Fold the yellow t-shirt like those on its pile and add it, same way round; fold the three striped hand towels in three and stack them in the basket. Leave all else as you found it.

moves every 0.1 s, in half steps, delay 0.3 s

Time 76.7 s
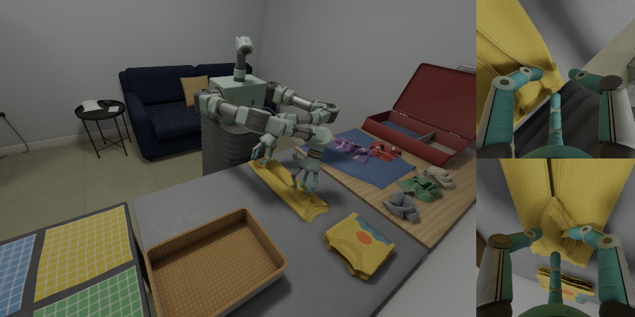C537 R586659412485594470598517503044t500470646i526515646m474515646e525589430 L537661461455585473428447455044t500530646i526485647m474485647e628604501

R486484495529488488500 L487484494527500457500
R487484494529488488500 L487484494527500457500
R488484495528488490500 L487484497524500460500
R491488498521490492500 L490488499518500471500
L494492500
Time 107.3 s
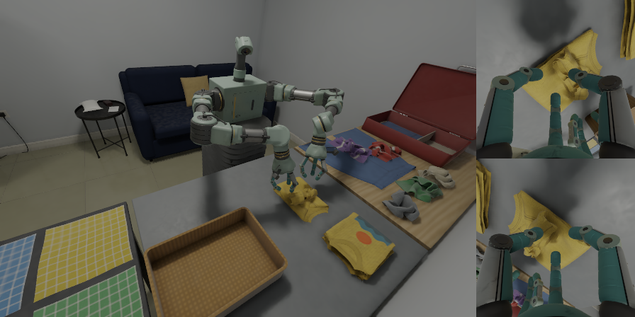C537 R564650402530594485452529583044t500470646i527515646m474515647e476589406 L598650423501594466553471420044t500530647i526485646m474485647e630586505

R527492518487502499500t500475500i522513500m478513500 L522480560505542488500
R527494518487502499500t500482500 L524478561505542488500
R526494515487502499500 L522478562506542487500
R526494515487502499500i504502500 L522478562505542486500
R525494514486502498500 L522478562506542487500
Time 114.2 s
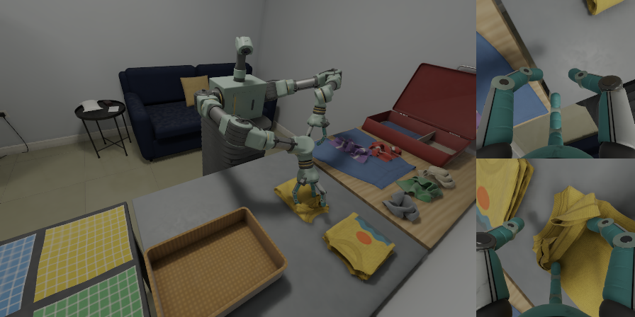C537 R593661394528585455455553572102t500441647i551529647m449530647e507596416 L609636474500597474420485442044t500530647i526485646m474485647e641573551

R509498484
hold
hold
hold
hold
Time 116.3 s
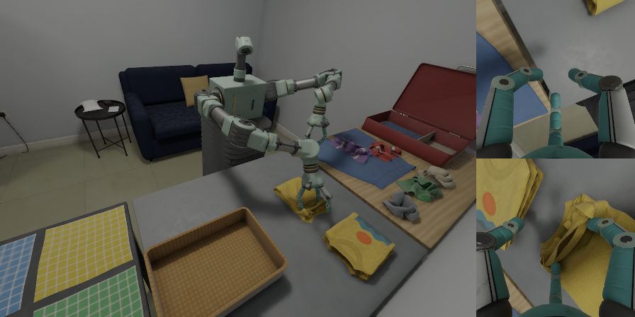C537 R596661388528585455455553572102t500441647i551529647m449529647e510598418 L609636474500597474420485442044t500530647i526485646m474485647e641573551

R511500478
R511500478
R510500480
hold
R502498491
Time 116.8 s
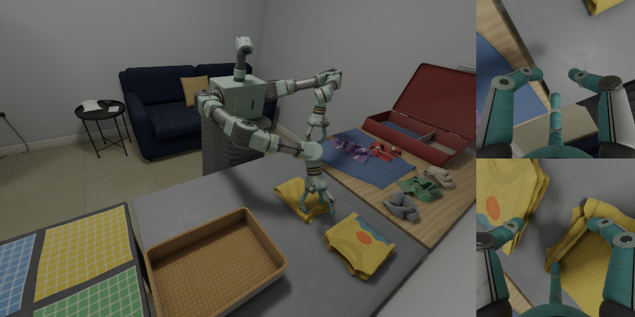C537 R599661384528585455455553572102t500441647i551529647m449530647e513599420 L609636474500597474420485442044t500530647i526485646m474485647e641573551

hold
hold
hold
hold
hold
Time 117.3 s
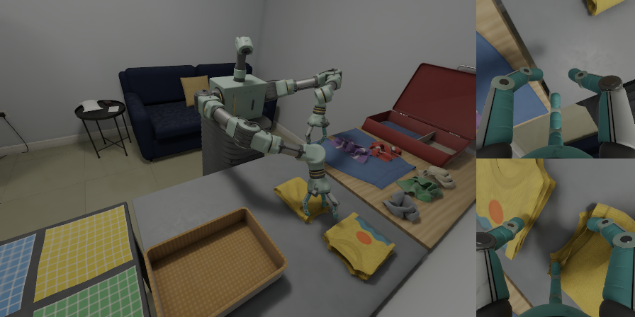C537 R600662381528585455455553572102t500441647i551529647m449530647e515600421 L609636474500597474420485442044t500530647i526485646m474485647e641573551

R500496497500500497500
R505496491
R508498485
R509496484
R503486487
R497474492
R490464494
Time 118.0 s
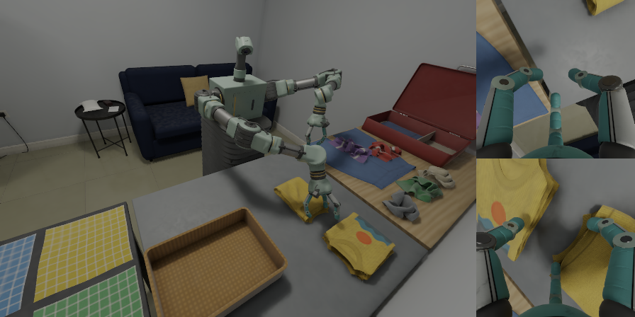C537 R602662380529585455456553572102t500441647i551529647m449530647e516601422 L609636474500597474420485442044t500530647i526485646m474485647e641573551

R487460497
R485462505
R483470517
R479474527
R476476530
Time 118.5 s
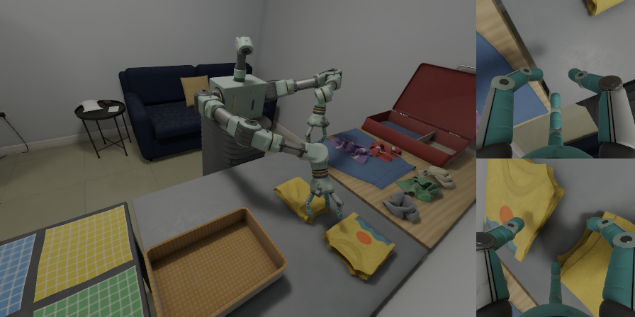C537 R601657378529585455456553572102t500441647i551529647m449530647e516599422 L609636474500597474420485442044t500530647i526485646m474485647e641573551

R477476533
R478476531
R478478531
R479478532
R477478533
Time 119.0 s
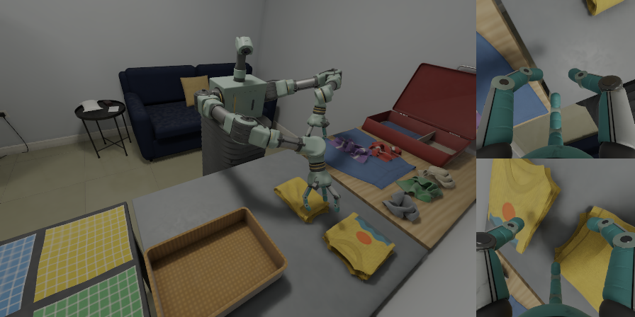C537 R598653382529584455456554572102t500441647i551529647m449530647e512594419 L609636474500597474420485442044t500530647i526485646m474485647e641573551

R478478531
R483484522
R488490513
hold
hold
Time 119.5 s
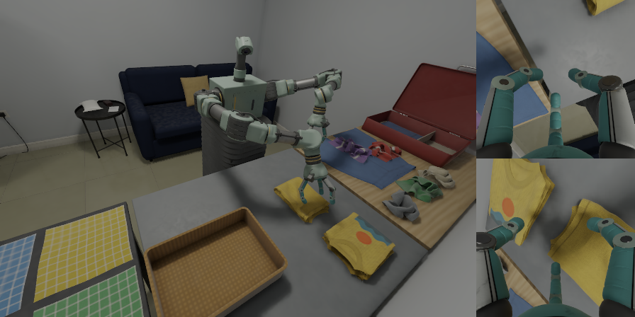C537 R595649388529584455456554572102t500441647i551529647m449530647e508590417 L609636474500597474420485442044t500530647i526485646m474485647e641573551

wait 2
R497486500e506490502 L497488500e498486496
R497472500e506474502 L497472500e498470496
R497450500e506456502 L497450500e498454496
R496434502e506444502 L496434502e500442497
R497430503e506440502 L496428502e500438497
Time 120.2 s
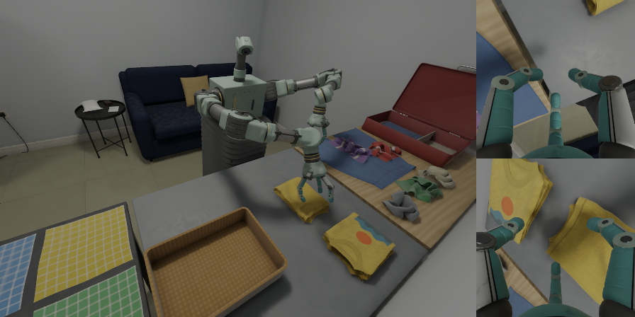C537 R594648389529585455456553572102t500441647i551529647m449530647e507589417 L609636474500597474420485442044t500530647i526485646m474485647e641573551

R496430502e506440502 L496430502e500438497
R497438500e506446502 L497436500e501442496
R497444500e506450502 L497444500e501444496
R497456500e507458501 L497456500e502452494
hold
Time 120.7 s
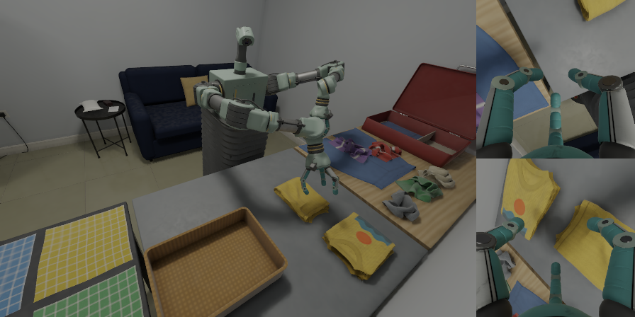C537 R594636389529585455456553572102t500441647i551529647m449530647e507578417 L609624474500597474420485442044t500530647i526485646m474485647e641562552

R496486502
hold
L499496501
hold
hold
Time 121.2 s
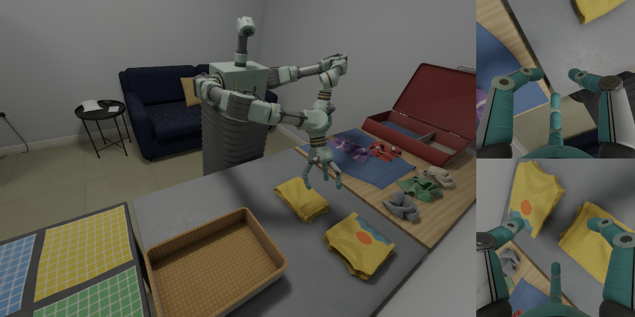C537 R594630389529585455456553572102t500441647i551529647m449530647e507570417 L609618474500597474420485442044t500530647i526485646m474485647e641554551

hold
B500500499
B500501492
B499501481
B499502467
B499503455
B499505444
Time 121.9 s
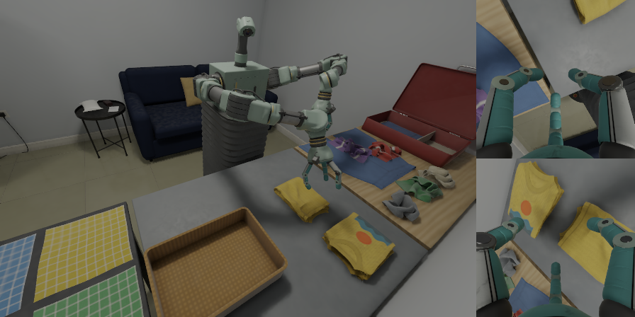C537 R593630389528585455456553572102t500441647i551529647m449530647e506570417 L609618474500597474420485443044t500530647i526485646m474485647e641554551

B499505434
B498506426
B498506420
B498506417
B499506415
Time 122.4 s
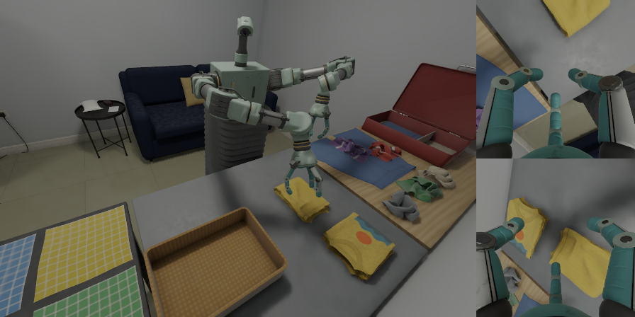C537 R570630377521585451468553578102t500441647i551529647m449530647e489570419 L599618459496597474411485456044t500530647i526485646m474485647e643554530

B498507415
B498507417
B498506422
B499505429
B499504438
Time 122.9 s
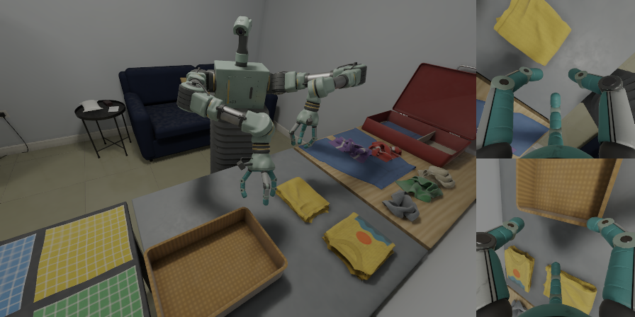C537 R525630367506585447492553584102t500441647i551529647m449530647e459570430 L576617437489597477403485483044t500530647i526485646m474485647e639554493

B499504448
B499503459
B499502471
B499501485
B500501494
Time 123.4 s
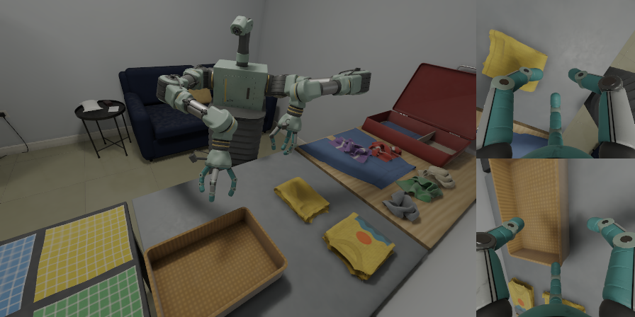C537 R488630368494585447511553584102t500441647i551529647m449530647e438570445 L553618424484597480401485506044t500530647i526485646m474485647e627554464

B501502496
B502503492
B502505488
B503506485
B503507484
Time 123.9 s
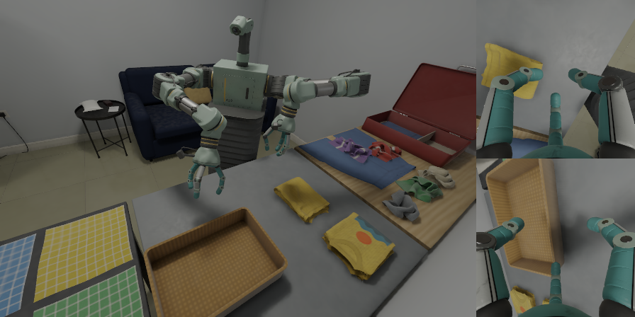C537 R479630370491585447516553583102t500441647i551529647m449530647e434570449 L548617422483597481402485512044t500530647i526485646m474485647e624554458

B503507483
B503507485
B502505487
B502504491
hold
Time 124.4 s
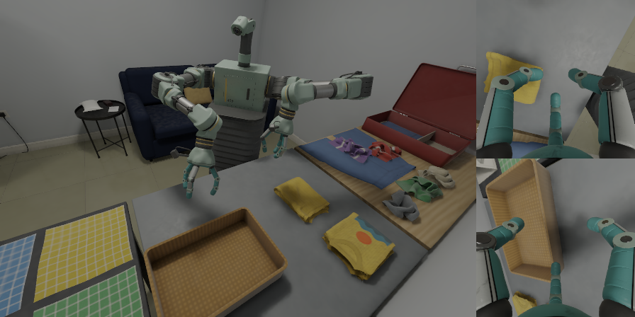C537 R473630370488585448520553582102t500441647i551529647m449530647e432570452 L544618419482597482403485517044t500530647i526485646m474485647e622554450

hold
hold
hold
hold
hold
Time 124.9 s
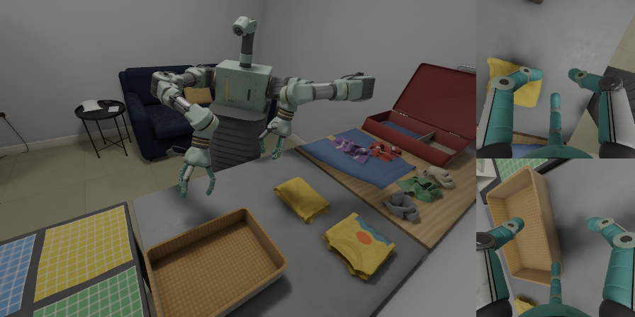C537 R470630370487585448523553582102t500441647i551529647m449530647e431570453 L543618417481597482403485519044t500530647i526485646m474485647e621554446

hold
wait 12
R506496508505504491500t500494500i505503500m495503500 L510510506496508499500
R515494513509506481500t500486500i512507500m487507500 L522524509493518496500
R522494517513510474500t500478500i519511500m481511500 L533536511490526496500
R527492518514510469500t500483500m484509499 L538540512488530495500
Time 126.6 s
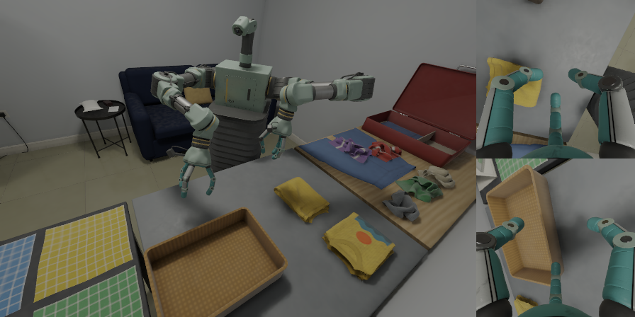C537 R470630370487585448523553582102t500441647i551529647m449530647e431570453 L543617417481597482403485519044t500530647i526485646m474485647e621554446

R527492518514512469500m491505499 L539540510488530495500
R527492518514512469500t500497500i503502500 L538540512487530494500
R525494520515512471500 L538542512488530492500
R525494520517510469500 L538542512488530492500
R525494520517510469500 L539542510488530492500
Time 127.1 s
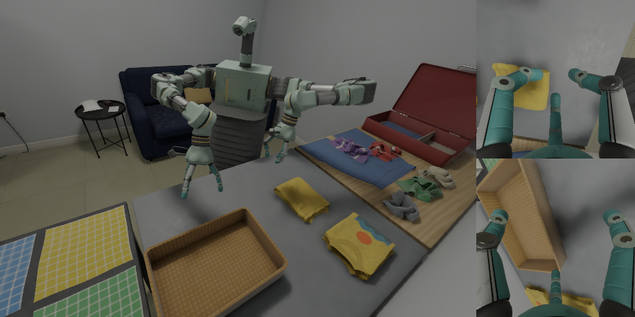C537 R475629373498590456536542584142t500419647i570540647m430541647e430571453 L549624418480596479407489536044t500530647i526485646m474485647e627558450

R525494520515510468500 L539542510488532495500
R525494520515512468500 L539542510488532495500
R525494520515512468500 L538540512488530495500
R527494518515512471500 L538540512487530494500
R527494518515512471500 L538540512487530494500
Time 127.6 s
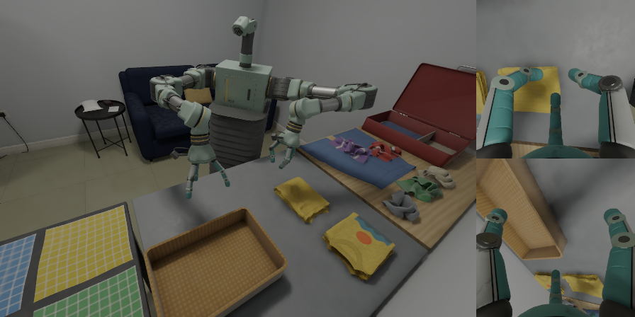C537 R481629376514593465548525584142t500418647i571541647m429541646e429574453 L557633419480595475416496554044t500530647i526485646m474485647e633564455

R527494518514512469500 L538542512487530494500
R525494520515510468500 L539542510488530495500
R524494518515510468500 L539542510488530495500e531546543
R525496520515510468500 L539542510488530495500e531548546
R525494520514512469500 L539540510487530494500
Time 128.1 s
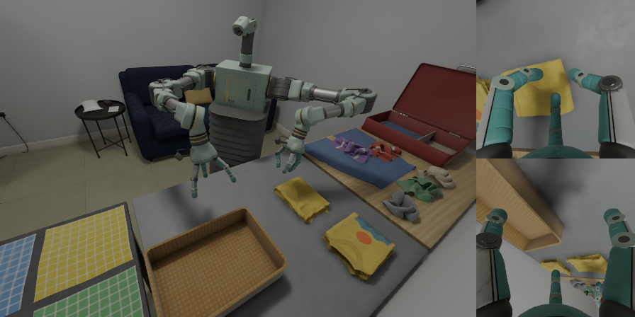C537 R486628379530591472558506581142t500418647i571541647m429541646e428578453 L564641421478593472429504570044t500530647i526485646m474485647e640572462

R524494518514512472500 L538538512487528494500
R518494516511508478500 L527528508491522495500
hold
hold
hold
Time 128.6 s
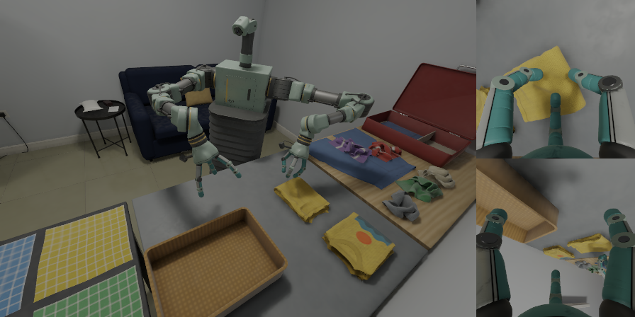C537 R492627382546586478563486576142t500418647i571541647m429541646e426584454 L571649422475592469444512582044t500530647i526485646m474485647e646580472

hold
hold
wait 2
R499498504
hold
hold
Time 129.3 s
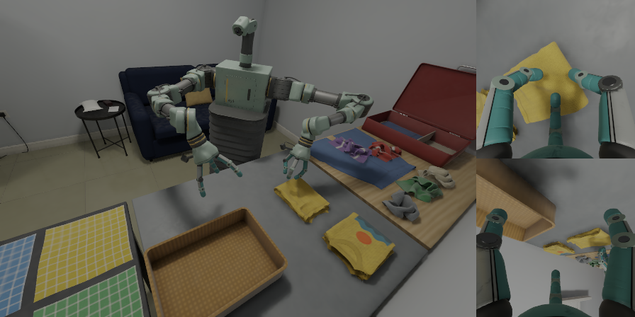C537 R493627383549585480563482575142t500418647i571541647m429541646e425585454 L573651423475592469447514584044t500530647i526485646m474485647e648581474

Lt500513500i491505501m508505500
Lt500515500i492504502m508505502
Li492504502m508505502
Li491505500m509505500
Li489506499m511507498
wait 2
Li497502499
